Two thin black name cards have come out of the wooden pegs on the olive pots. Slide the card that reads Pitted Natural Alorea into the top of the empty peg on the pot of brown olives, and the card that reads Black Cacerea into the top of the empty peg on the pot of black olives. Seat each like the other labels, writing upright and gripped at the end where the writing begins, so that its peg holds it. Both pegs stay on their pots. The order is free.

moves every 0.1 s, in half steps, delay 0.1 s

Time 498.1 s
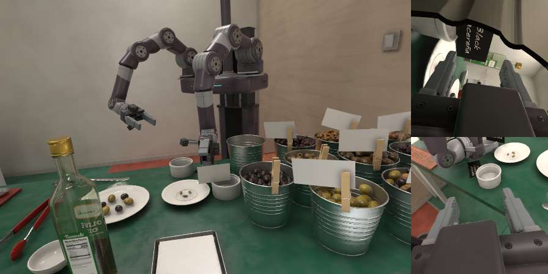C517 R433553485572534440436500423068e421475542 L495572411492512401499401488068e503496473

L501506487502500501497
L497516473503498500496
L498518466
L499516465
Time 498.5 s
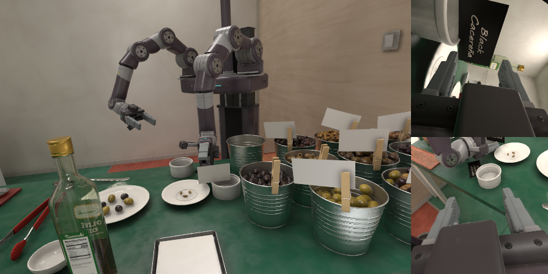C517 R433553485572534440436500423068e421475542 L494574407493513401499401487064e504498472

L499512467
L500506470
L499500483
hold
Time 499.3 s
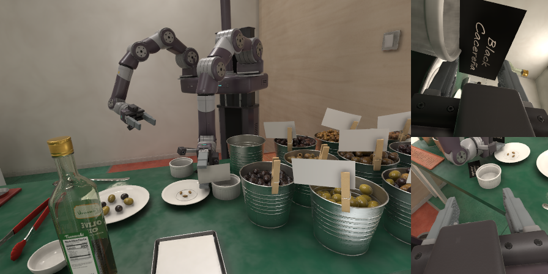C517 R433553485572534440436500423068e421475542 L494576400493514401499401486060e507501469

hold
L502498501500500500497
hold
L502498501500500500497
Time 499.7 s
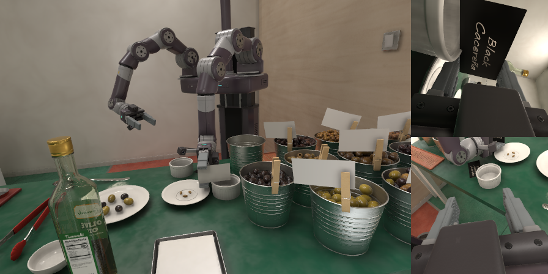C517 R433553485572534440436500423068e421475542 L494576400493514401499401486056e507501469

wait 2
L503500500507500501500
L503500497517500502500
L504502495527500503500
L502504494533500505500
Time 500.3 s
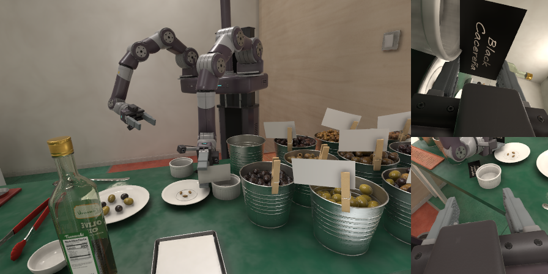C517 R433553485572534440436500423068e421475542 L494577399493522403500403478056e507498468

L502504494536500505500
L502506494536500505500
L504506495539500505500
L504506495539500505500
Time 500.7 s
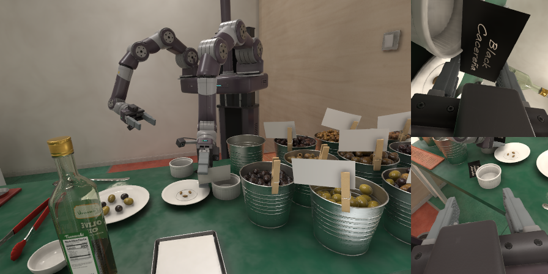C517 R433553485572534440436500423068e421475542 L494578398491546412504412454055e509486465

L504508495537500503500
L504508495537500503500
L503508497539500505500
L504510498539500505500
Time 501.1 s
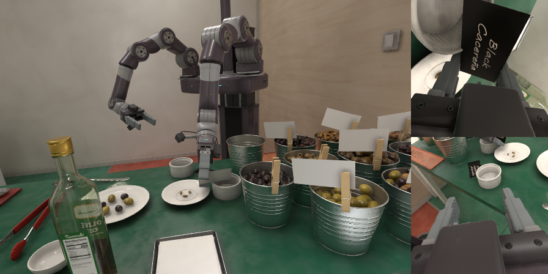C517 R433553486572534440436500423068e421475542 L494579396489568427506428431054e513477461

L503508497533500505500
L503504497529500504500
L503490500519500503500
L502478501
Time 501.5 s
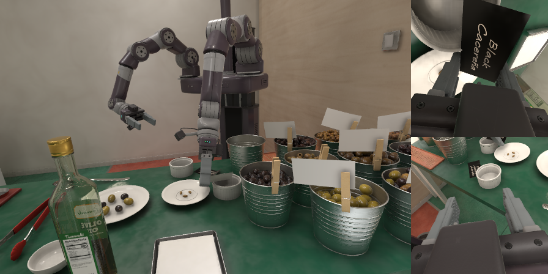C517 R434553485572534440436500423068e421475542 L494581396487583445508446416054e517472458

L499480502
hold
L500496500
hold
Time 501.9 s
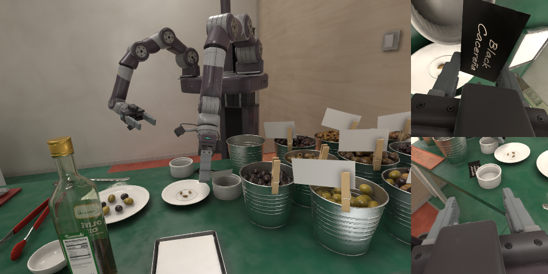C517 R434553485572534440436500423068e421475542 L494578396487583446509447416054e517469458

L503494500
L505476494493504499500
L508454485484506500500
L513430477476508500500
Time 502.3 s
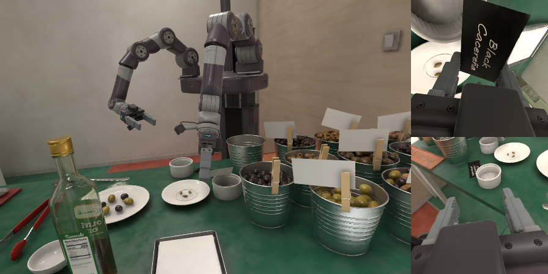C517 R434553485572534440436500423068e421475542 L495575395486581443507444418054e518468458

L515410468469512499500
L515398465464512498500
L516396464464512498500
L520396456463512500500
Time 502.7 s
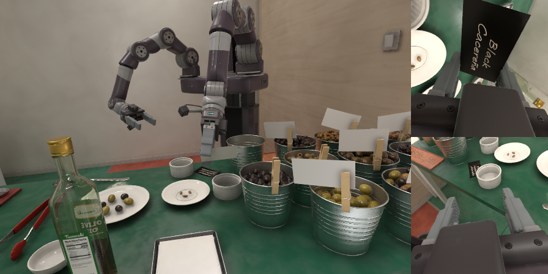C517 R434553485572534440436500423068e421475542 L498555388482566427500426433054e522458461

L524400449462510501500
L534420434462506501500
L542442419463504500500
L547466411466504499500
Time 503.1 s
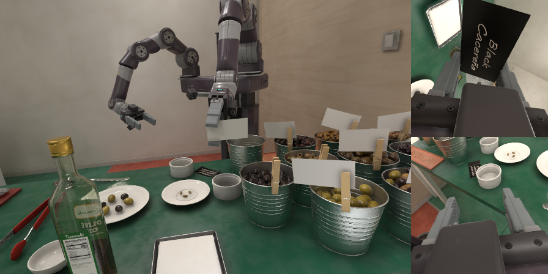C517 R434553485572534440436500423068e421475542 L504536375476544413496411455054e529452462

L547484411470504500500
L543502426480500501500
L537512442489494501500
L527516460497494500500
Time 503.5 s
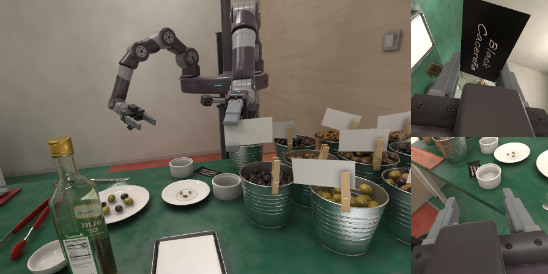C517 R434553485572534440436500423068e421475542 L513534358475528407495404472054e536462454

L519514472500496500500
L510506485
L505502497500498500500
hold
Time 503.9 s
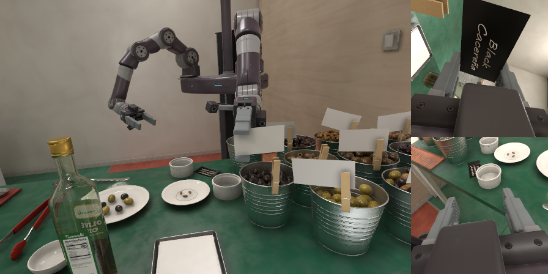C517 R434553485572534440436500423068e421475542 L516537352478528407496404473054e538469452

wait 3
L500498503
L499498504
hold
hold
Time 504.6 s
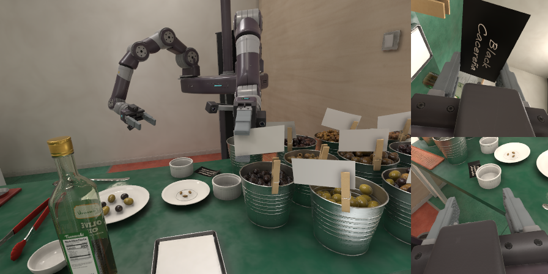C517 R434553485572534440436500423068e421475542 L516537352478528406496404473054e538469452

hold
L500500500506502502500
L500502500512504505500
L502502501512504505500
L503504503509502502500
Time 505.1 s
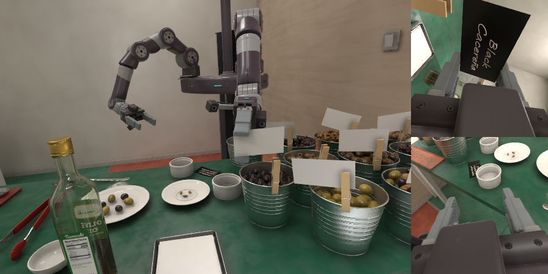C517 R434553485572534440436500423068e421475542 L516537352476531408497405469054e538468451

L502508504
L499514504
L499516504
L500516506
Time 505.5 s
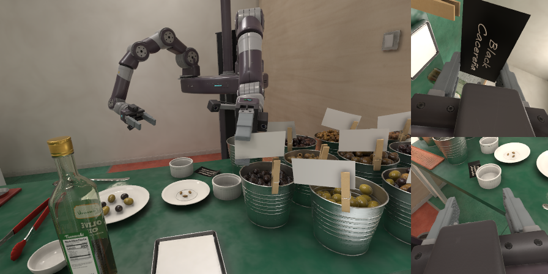C517 R434553485572534440436500423068e421475542 L516540352475534409498406465054e539469451

L500518506
L500518506
L502510504
hold
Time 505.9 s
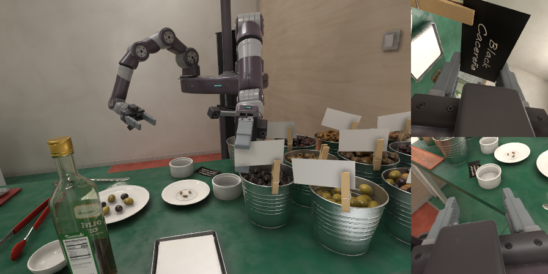C517 R434553485572534440436500423068e421475542 L516544353475534409498406465054e538472450

hold
hold
L500502503
L500508503500502503500
L500512503
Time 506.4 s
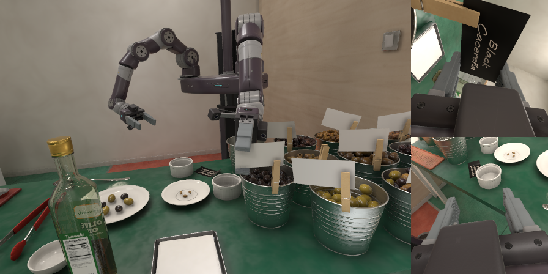C517 R434553485572534440436500423068e421475542 L516545353475534409498406465054e539473450

L500512503
L499510504
L500508506
L502508504
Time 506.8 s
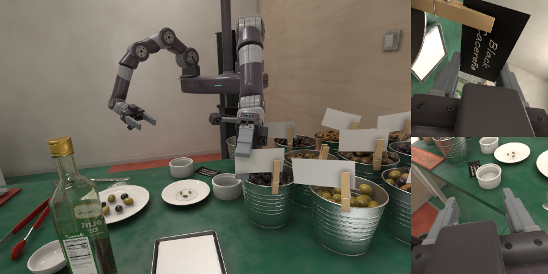C517 R434553485572534440436500423068e421475542 L516548353474534410499406465054e539475450

L500508503
hold
hold
L500500503500500500496
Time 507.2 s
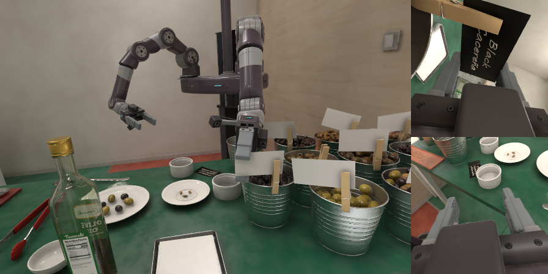C517 R434553485572534440436500423068e421475542 L516550353474534410499406465054e539477450

L500498503500500500509
hold
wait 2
R504496493496510507503 L502498501500500500516
R509492481491522513500 L502496504
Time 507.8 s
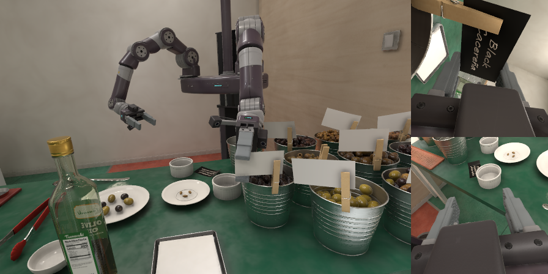C517 R434553485571534439435499424069e421475542 L516550354474534410498406465068e539477450

R517488472489534522500 L507488522
R522484463488544529500 L513480540
R524480457488548532500 L518464553
R527478452491550532500 L518454558500502494500
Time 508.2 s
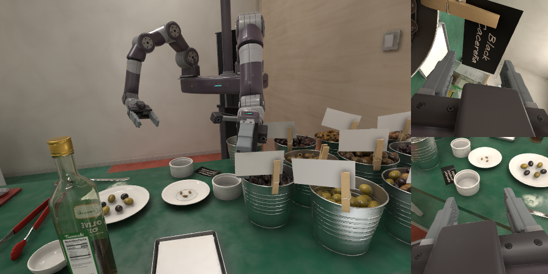C517 R437550477545539420419481445071e429466542 L518547359474534410499406465070e539472451

R533476444498552530500 L510454552497514479500
R541474438506554524500 L506462542492526464497
R552476434516554512500 L502466537487532454500
R563484438525548498500 L501470535487534451500
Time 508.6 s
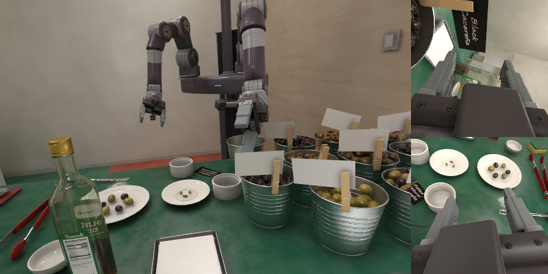C517 R445545464504545411409464478071e451456538 L520539370470536412477407470067e542459456

R570494444532530497500 L501468535488536450500
R572504454537506500500 L501470535487536451500
R573512463540484509500 L497468537484538451500
R570518469539468516500 L498470538484538451500
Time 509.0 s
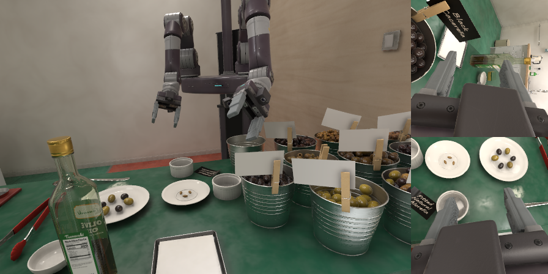C517 R460545453490565425407468484071e470449533 L520533377461541417439421490067e545451460

R568526474538460520500 L502470537486538453500
R567532479538456520500 L502472537484538454500
R567536484539456519500 L501474538481538454500
R569540486538456515500 L501474538481540454500
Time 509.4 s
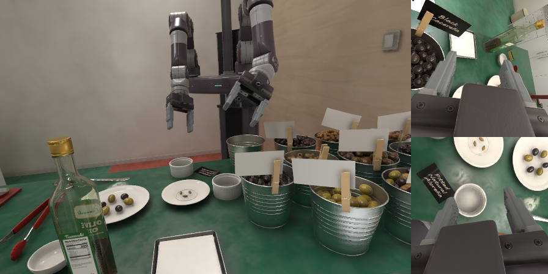C517 R475552447499584445422465448071e476450525 L520527385455546424417447517067e548442465

R578546486541464502500 L503476540483540456500
R585550485543474487500 L504478541482540457500
R584556483537480479500 L504480541482540457500
R577564482528484477500 L504480544480542456500
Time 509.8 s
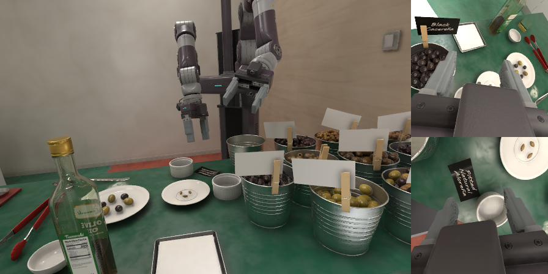C517 R492562442511596475438486423071e482462513 L521523393450553431414480547067e550436471

R552566487515490483500 L504482544480544459500
R528564493 L506484545480544459500
R515554495498498496500 L507486546480544459500
R508538497 L509486545479544460500
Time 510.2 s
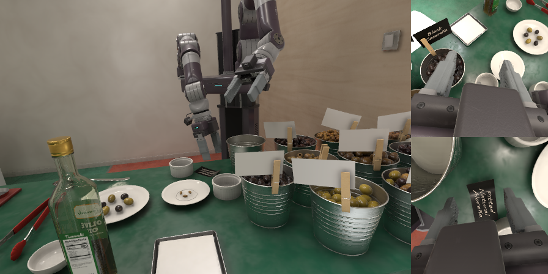C517 R502577440521597486443500418071e485482506 L522520402447560440432513572067e552430477

R501518498 L509488545479544463500
L509490545479546463500
R497498500 L509490545479548463500
R499498502 L509490545481548464500
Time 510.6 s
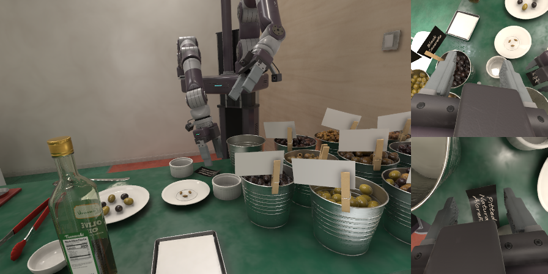C517 R503580439522597485443500418071e485488506 L524518411446566448466540585067e553425483

L508490542481546467500
L507492538481542470500
L506494529486532477500
L504494522492522485500
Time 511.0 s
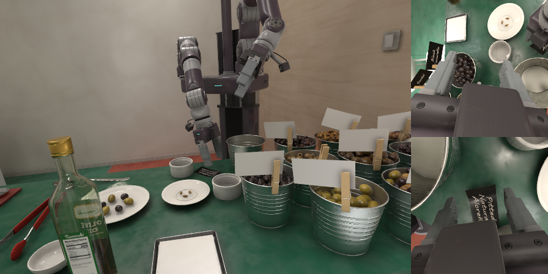C517 R503580439522597485443500418071e485488506 L525517419447572455505555583067e554421489

L502496513497512492500
L500498506
hold
hold
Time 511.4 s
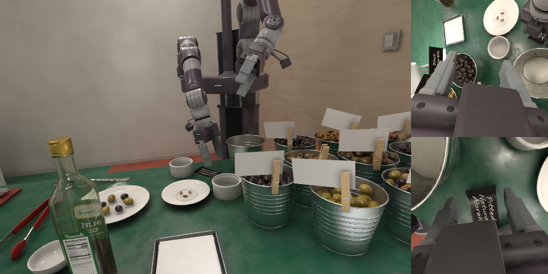C517 R503580439522597485443500418071e485488506 L526516421448574458514556581067e554420490

hold
hold
hold
L499498504
R499498504
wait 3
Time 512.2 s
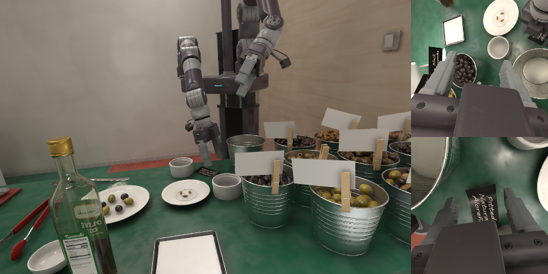C517 R503580439521597485443500418071e485487506 L526516421448574458514556581067e554420490

R503516500500500500497
R505534497
R505540497
R505536497
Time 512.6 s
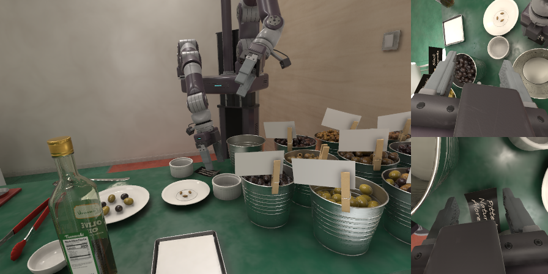C517 R504585438521597486443500418068e485492505 L526516421448574458514556581067e554420490

R504528498
R503518500
R503512500
R503512500
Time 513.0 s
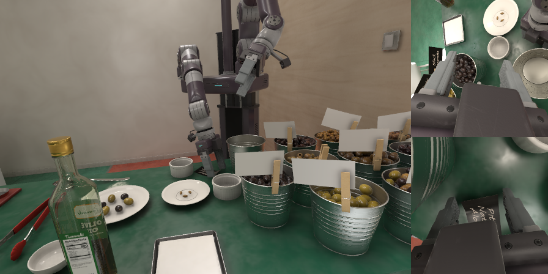C517 R504591437521597486443500418068e486500506 L526516421448574458514556581067e554420490

hold
R500500503
hold
hold
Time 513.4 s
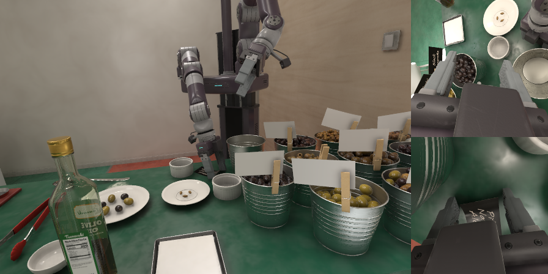C517 R505592437521597485443500418068e486503506 L526516421448574458514556581067e554420490

R500500503500500500497
hold
R500498503
R500498503500500500497
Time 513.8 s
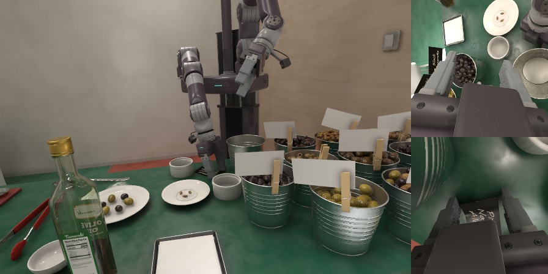C517 R505592437521597485443500418065e486503506 L526516421448574458514556581067e554420490

hold
R499498504500500500497
hold
R500498503500500500497
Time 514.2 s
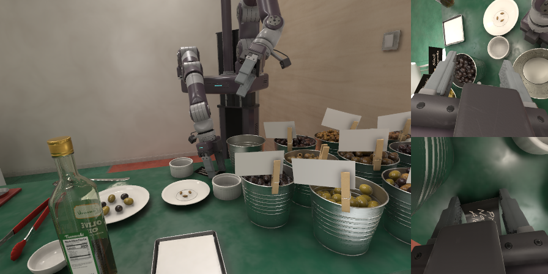C517 R505592437521597485443500418059e486503506 L526516421448574458514556581067e554420490

hold
R500498503500500500497
hold
hold
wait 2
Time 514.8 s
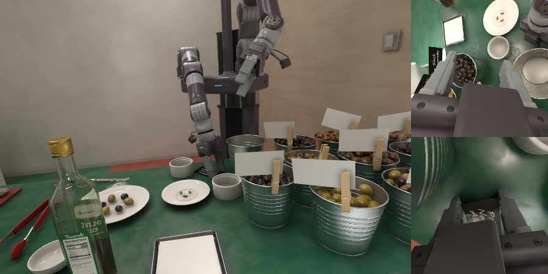C517 R505592437521597485443500418055e486503506 L526516421448574458514556581067e554420490

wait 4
R499496504
R499490504
R500480503
R499470504
R498466506
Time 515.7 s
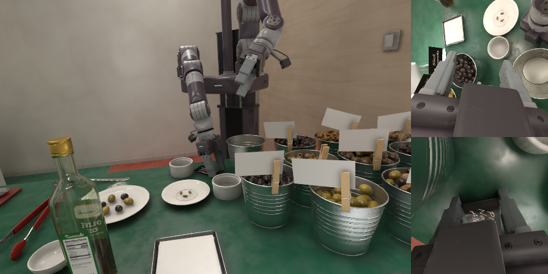C517 R505591437521597485443500418055e486500506 L526516421448574458514556581067e554420490

R496462505
R496470505
hold
hold
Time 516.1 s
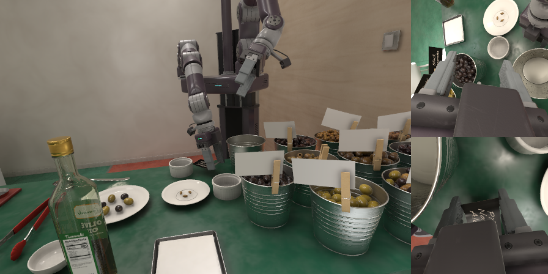C517 R504584438521597485443499418055e486492505 L526516421448574458514556581067e554420490

hold
R506486502
R510474504
R502458501
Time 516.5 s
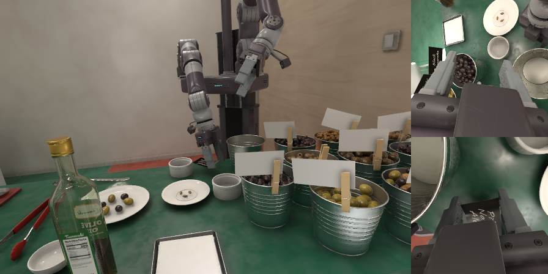C517 R505582437521597485443500418055e486491505 L526516421448574458514556581067e554420490

R489446501501502498500
R479450500501516493500
R476460500503532487500
R479470500507544483500
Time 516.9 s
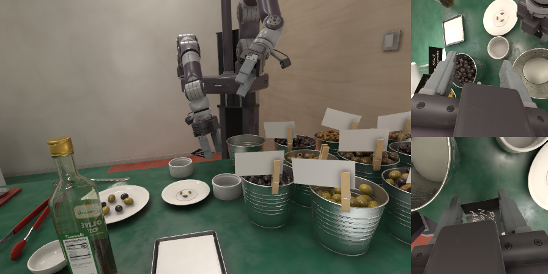C517 R502573437523596484436502423055e485482506 L526516421448574458514556581067e554420490

R483476498509548478500
R487478497509550478500
R489480498509550478500
R489480498509548478500
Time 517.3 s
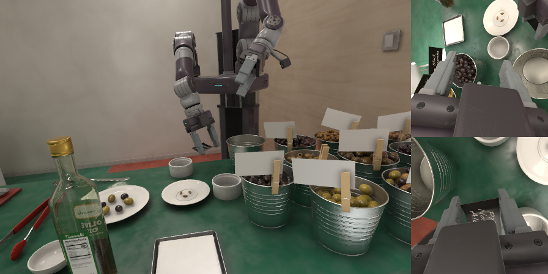C517 R499567436531593480415518451055e480477506 L526516421448574458514556581067e554420490

R489478498510548477500
R487478497510548477500
R490478496510550477500
R491476495510548477500
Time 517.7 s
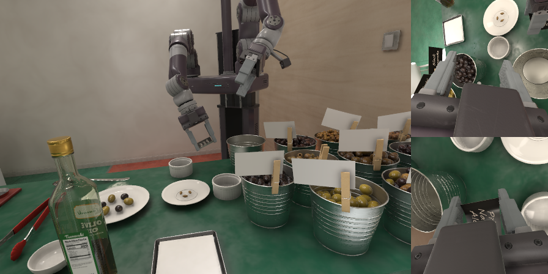C517 R496563435538588473408536486055e476473507 L526516421448574458514556581067e554420490

R490476494511548475500
R490478494511548475500
R492474491511548475500
R494474492511546475500
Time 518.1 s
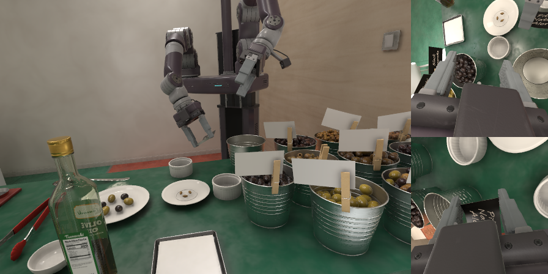C517 R494559433543583465418552523055e473470509 L526516421448574458514556581067e554420490

R495474490512546474500
R495476490514546472500
R495474488512546474500
R496474486514546472500
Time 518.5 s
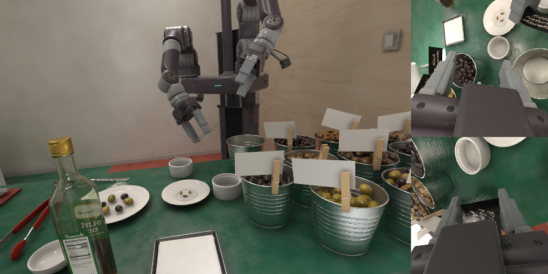C517 R493553430546578458443563554055e471467509 L526516421448574458514556581067e554420490

R498476487512546471500 L498498506
R498474487512544471500 L487504515
R496474489514542472500 L475510526
R495474488514542472500 L467512532
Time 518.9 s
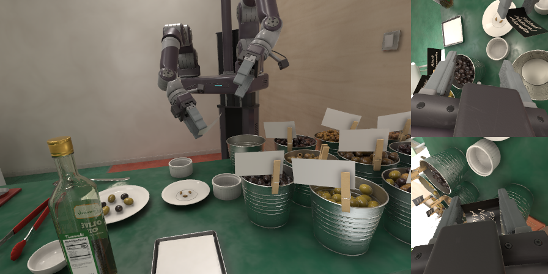C517 R492548427547573450479564574055e471464510 L524517423448574458514556581067e553420491

R495476488514540472500 L463514536
R496478489510530480500 L461516538
R499480492505522486500 L464518538
R500488497502512491500e502498501 L469514532e486504507
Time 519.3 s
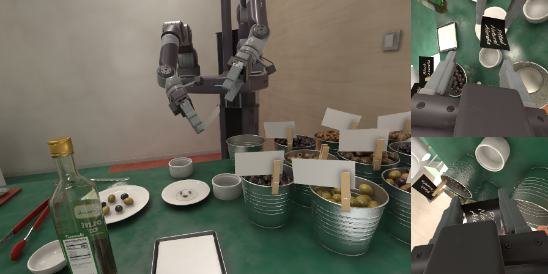C517 R492544424545569444511558581055e471461511 L516521430448574458514556581067e550421494

L478510526
R499498502 L487506515
hold
hold
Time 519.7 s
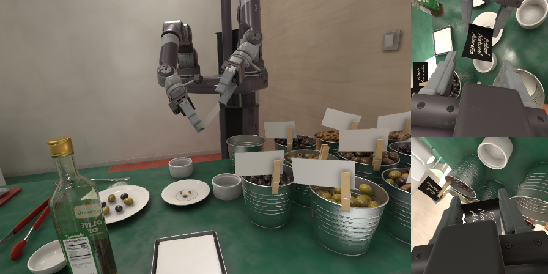C517 R491543423545569443515557581055e471461511 L512523434448574458514556581067e548422496

hold
L497508495498504499500
L493520486500506500500
L489524482500506500500
L486524482
